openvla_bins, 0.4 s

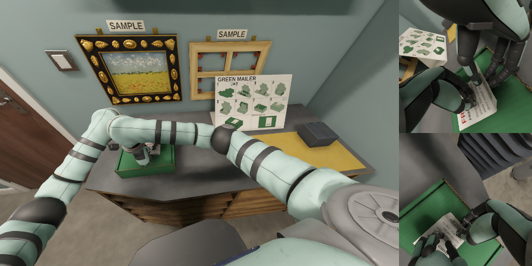R -208 85 542, -15 -1 99, 10 99 2, 3, tips 13 33 103, 17 49 106, 3 48 105. L -213 66 586, -5 68 73, -95 20 -26, 9, tips 12 -28 104, 18 -49 105, 3 -50 105. Base. Head -18 44. Camera 568, 2 -67 -74

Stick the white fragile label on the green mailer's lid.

130 120 105 128 128 128 58 128 123 129 128 135 128 128 135 128 128 128 128 128 128 128 28 128 127 129 129 127 128 128 128 128 128 128 128 128 128
